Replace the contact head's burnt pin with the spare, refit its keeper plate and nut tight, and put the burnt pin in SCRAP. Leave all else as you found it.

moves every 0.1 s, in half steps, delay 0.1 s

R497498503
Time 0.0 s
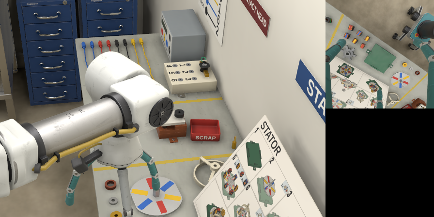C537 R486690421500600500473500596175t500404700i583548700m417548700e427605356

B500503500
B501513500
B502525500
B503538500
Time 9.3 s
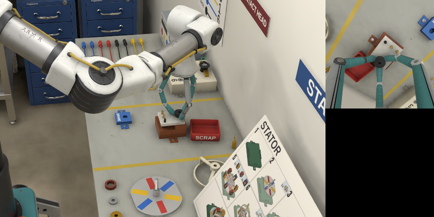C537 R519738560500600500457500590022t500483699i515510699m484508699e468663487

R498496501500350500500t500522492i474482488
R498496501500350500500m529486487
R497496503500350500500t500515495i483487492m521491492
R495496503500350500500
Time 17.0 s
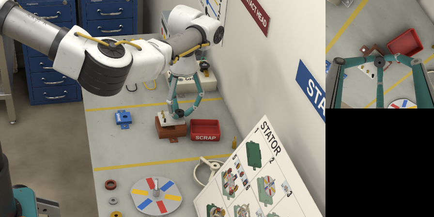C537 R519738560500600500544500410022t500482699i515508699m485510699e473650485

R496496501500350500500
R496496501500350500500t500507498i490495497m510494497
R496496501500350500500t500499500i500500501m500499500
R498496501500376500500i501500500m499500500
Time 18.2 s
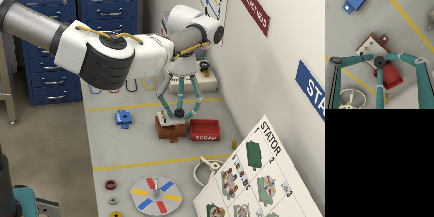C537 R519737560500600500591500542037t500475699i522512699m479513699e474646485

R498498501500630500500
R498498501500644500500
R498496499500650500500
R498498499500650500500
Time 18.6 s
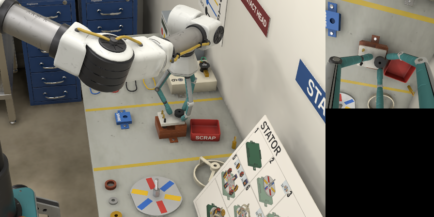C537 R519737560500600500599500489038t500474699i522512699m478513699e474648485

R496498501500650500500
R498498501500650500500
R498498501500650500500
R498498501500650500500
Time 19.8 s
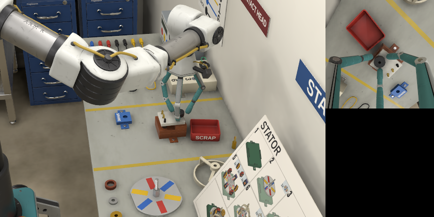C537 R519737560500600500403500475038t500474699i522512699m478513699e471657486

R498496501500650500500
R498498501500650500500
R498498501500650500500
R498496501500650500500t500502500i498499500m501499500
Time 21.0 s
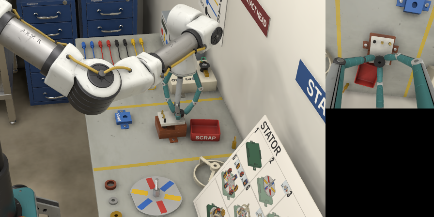C537 R519737560500600500518500598026t500479700i517509700m483510700e467665487

R498498499500472500500t500518494i480489492m520488492
R498498501500426500500
R498498501500384500500i481488492
R498496501500360500500t500515496
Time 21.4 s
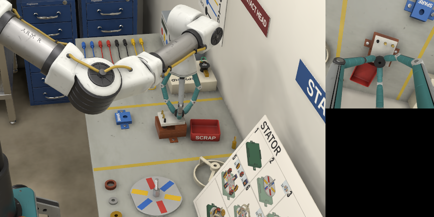C537 R519737560500600500493500600023t500482698i515509699m484509699e468664487

R498496501498352499500m520489492
R498496501498350499500
R498498501500350500500
R498498501500350500500
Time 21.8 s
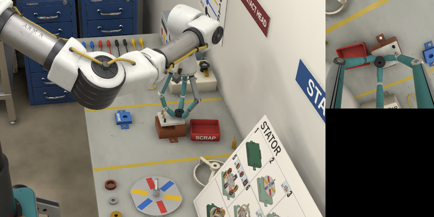C537 R519737560500600500420500559023t500482699i515509699m484509699e469660487

R498498501500350500500
R498496501500350500500
R498496501500350500500
R498498501500350500500
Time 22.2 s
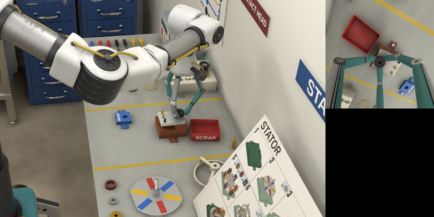C537 R519737560500600500403500475023t500482699i515509699m484509699e471656486

R498498501500350500500
R496496501500350500500i482487492
R496498501500350500500
R498496501500350500500
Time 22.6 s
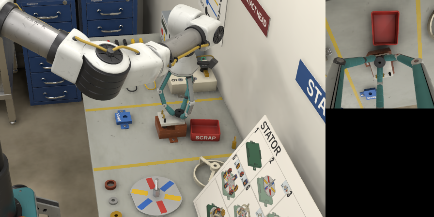C537 R519737560500600500458500409023t500482699i516508699m485509699e472653486

R498496501500350500500
R498498501500350500500
R498496501500350500500
R498498501500350500500
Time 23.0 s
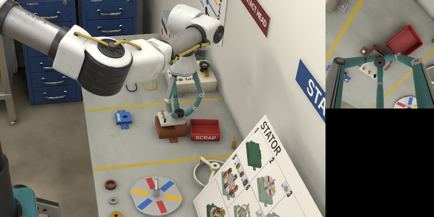C537 R519737560500600500544500410023t500482699i516508699m485510699e473650485

R498498501500350500500
R498496501500350500500
R498496501500350500500t500507498i490494497m510494497
R498498501500350500500t500501500i500500501m501500500
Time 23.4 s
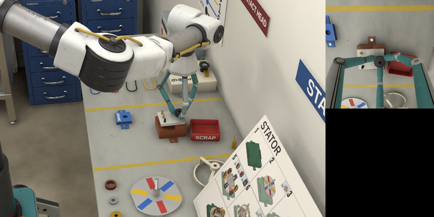C537 R519737560500600500598500478023t500482699i516508699m485510699e474648485

R498498501500376500500t500499500i501500500m499501500
R498498501500422500500t500499500i502500500m499501500
Rt500498499i502500499m499501499
Rt500498500i502501500m498501500
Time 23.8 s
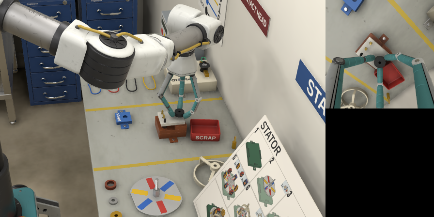C537 R519737560500600500592500540027t500480699i518509700m483511700e474646485

Rt500495500i504503500m496502500
hold
R496496501500508500500
R496496501500550500500m499500500
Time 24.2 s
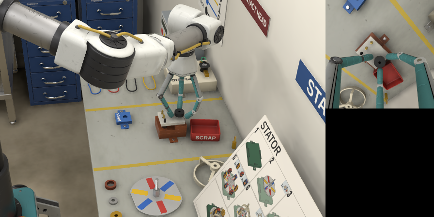C537 R519737560500600500590500544037t500475699i522512700m479513699e474646485

R498498501500596500500
R498498501500632500500
R498498501500644500500
R498498501500648500500
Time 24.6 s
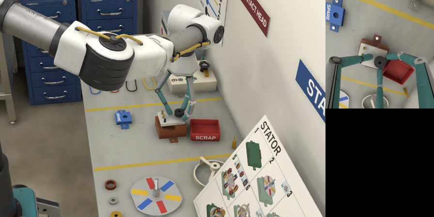C537 R519737560500600500600500500037t500475699i522512700m479513699e474647485

R498498501500650500500
R498498501500650500500
R498496501500650500500
R498496499500650500500
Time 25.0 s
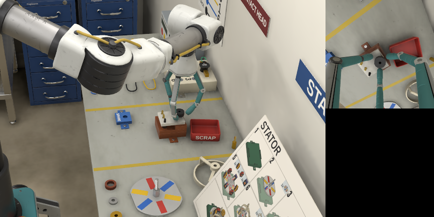C537 R519737560500600500564500423037t500475699i522512700m479513699e473649485

R496498499500650500500e492522500
R496498501500650500500
R498498501500650500500
R498498501498650499500
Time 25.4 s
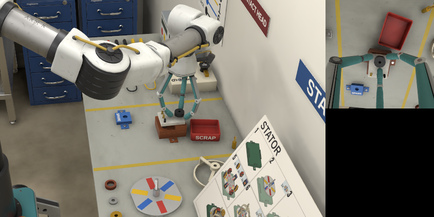C537 R519737560500600500469500405037t500475699i522512700m479513699e472652485

R498496501498650499500
R498498501500650500500
R498498501500650500500
R498498501500650500500
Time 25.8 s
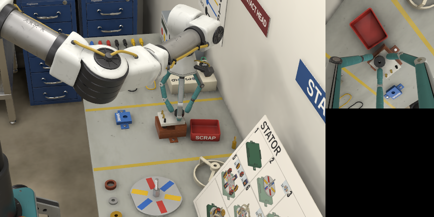C537 R519737560500600500407500464037t500475699i522512700m479513699e471655485

R497496503500650500500
R498496501500650500500
R498498501500650500500
R498498501500650500500
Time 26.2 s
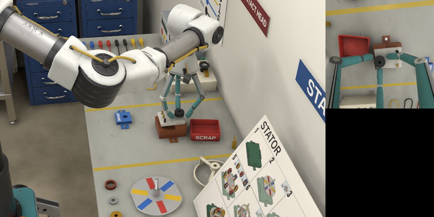C537 R519737560500600500413500550037t500475699i522512700m479513699e470659486

R498498501500650500500t500502500i497499500m502498500
R496498501500650500500t500504500i495498500m504497500
R498498501500642500500m504497500
R498496501500600500500t500504500i496497500m504498500
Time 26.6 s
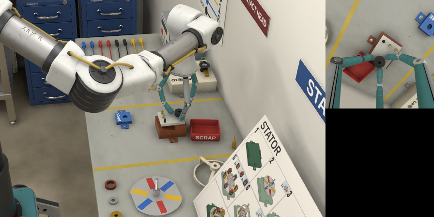C537 R519737560500600500484500599030t500478699i518511699m481511699e468662487

Rt500504500i496497500m504498500
R498498501500518500500t500504500i496497500m501500500
Rt500504499i494497498m506496498
Rt500512496i483492493m516489493
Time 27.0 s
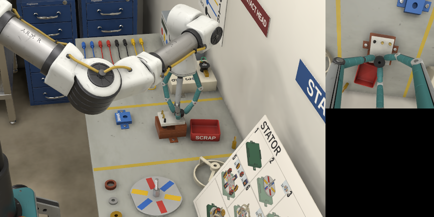C537 R519737560500600500517500599026t500480700i517509700m483511700e467664487

Rt500515495i479490492m520487492
Rt500514495i480491492m519487492
R498496499498492499500
R500496500498452499500
R499496502500404500500m519486492
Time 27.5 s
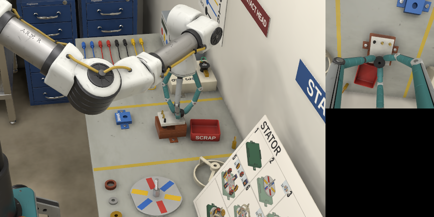C537 R519737560500600500516500599023t500482698i515508699m484510699e467664487

R499496502500370500500
R498496501500356500500t500514495i482487492m522489491
R498496501500350500500t500516494i479485490m525488490
R499496502500350500500t500517494i478484490m527487489
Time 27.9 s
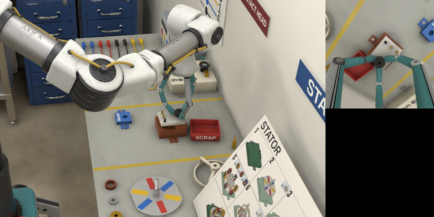C537 R519737560500600500463500593023t500482698i514510699m483508699e469661487

R498496501500350500500t500518494
R498496501501350498500t500519493i475484488m528486488
R498496501501350498500
R498496501500350500500
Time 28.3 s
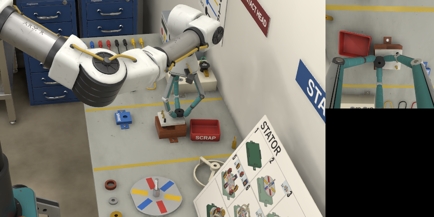C537 R519737560500600500402500519022t500482698i514509699m484508699e470657486

R497496503500350500500
R497496503500350500500
R497496503500350500500
R495496503500350500500
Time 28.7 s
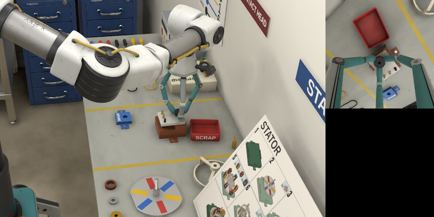C537 R519737560500600500423500436022t500482698i514509699m484508699e472654485

R495496503500348500500
R495496503500348500500t500519494i475483488m529487488
R496496501500350500500
R496496501500350500500
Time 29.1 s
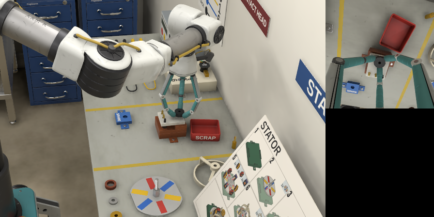C537 R519737560500600500502500400022t500482698i515509699m485509699e473651486

R496496501500350500500
R496496501500350500500
R496496501500350500500
R498496501500350500500t500514496i480487492m521488492
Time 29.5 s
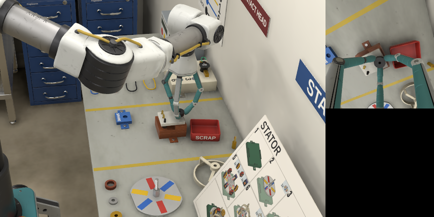C537 R519737560500600500579500439022t500483698i515509699m485510699e474648486

R498496501500350500500t500505499i493495498m507496498
R498496499500358500500t500499500i501500500m500501500
R498496499500400500500t500499500i502500500m500501500
R498496499500446500500t500499500i502501500m499501500
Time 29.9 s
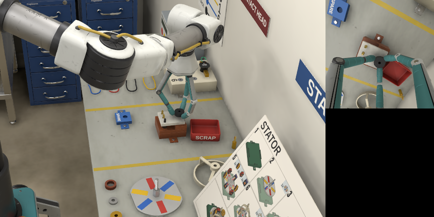C537 R519737560500600500598500522024t500481698i515510699m483510699e474646485

Rt500498500i502501500m499501500
Rt500497500i502501500m498502500
Ri502501500m497502500
Ri503501500m497502500
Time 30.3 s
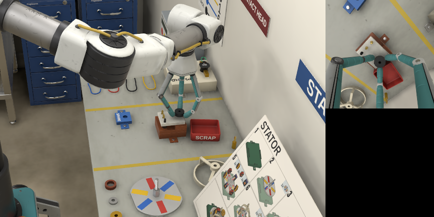C537 R519737560500600500590500544029t500479698i518511699m482511699e474646485

R498498501500528500500t500498501i503501500
R498498501500574500500t500498501i502501500m498500500
R496498501500616500500t500498501
R498498501500640500500
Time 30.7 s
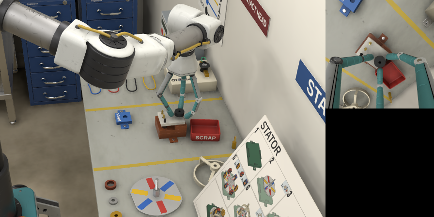C537 R519737560500600500596500529036t500476699i521512700m479513700e474646485

R498498501500648500500
R498496501500650500500
R498496501500650500500
R496498501500650500500
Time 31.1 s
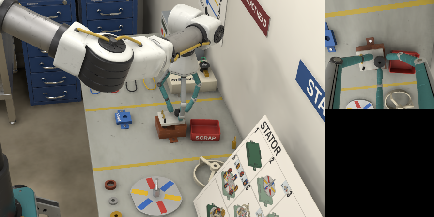C537 R519737560500600500585500448037t500475700i522512700m478513700e474648485

R498498501500650500500e492522498
R498498501500650500500
R498498501500650500500
R498496501500650500500
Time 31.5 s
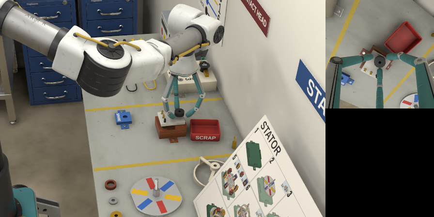C537 R519737560500600500524500403037t500475700i522512700m478513700e473651485

R498498501498650499500
R496498501498650499500
R498496501500650500500
R498498501500648500500
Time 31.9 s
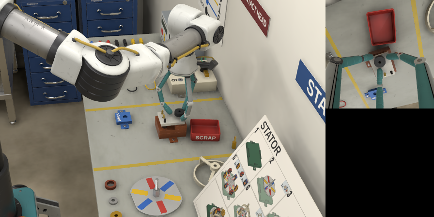C537 R519737560500600500431500428037t500475700i522512700m478513700e472654486

R498498501500648500500
R498498501500650500500
R498498501500650500500
R498496501500650500500
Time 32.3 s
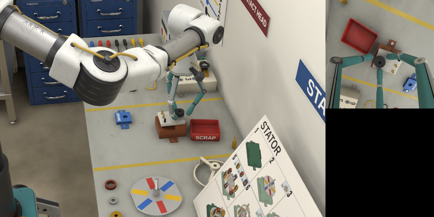C537 R519737560500600500400500508037t500475700i522512700m478513700e471657486

R498496501498650499500
R498498501498650499500
R498498501500650500500t500505500i496497500m505497500
R498498501500650500500
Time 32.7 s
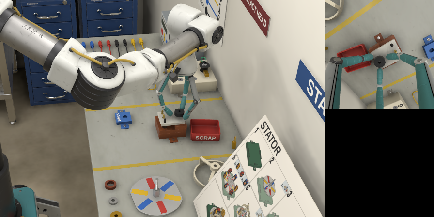C537 R519737560500600500443500582037t500475700i522512700m478513700e469660486

R498498501500624500500t500505500i496498500
R498496501500576500500t500505500i495498500m505497500
Rt500505500i495498500
Rt500501500i499500500m501499500
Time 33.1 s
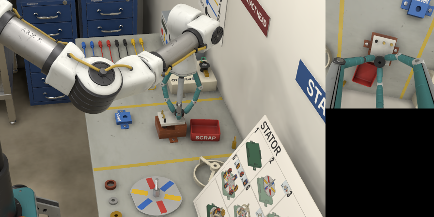C537 R519737560500600500513500599026t500481700i517510700m483510700e468664487

Rt500509497i489494496m511493496
Rt500517493i479488491m521487491
R498498501500492500500t500523491i472484487m528483487
R498496501500452500500
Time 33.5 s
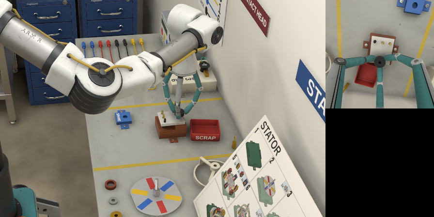C537 R519737560500600500517500598023t500482699i516509699m485509700e468664487

R498496501500404500500
R497496503500370500500
R497496503500356500500
R498496501500352500500
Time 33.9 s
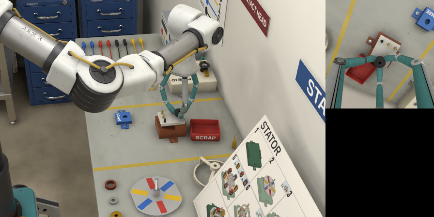C537 R519737560500600500473500596022t500483699i515509699m484509699e469662487

R498496501501350498500
R496496501501350498500
R495496503501350498500
R495496503498350499500
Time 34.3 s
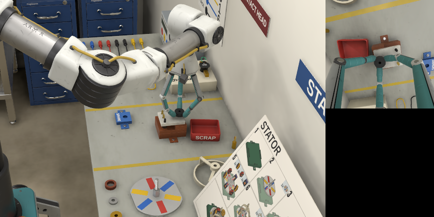C537 R519737560500600500409500541022t500483699i515509699m484509699e470658486

R497496503498348499500
R496496501498348499500i475483488m528485487
R496496501500350500500
R496496501500350500500
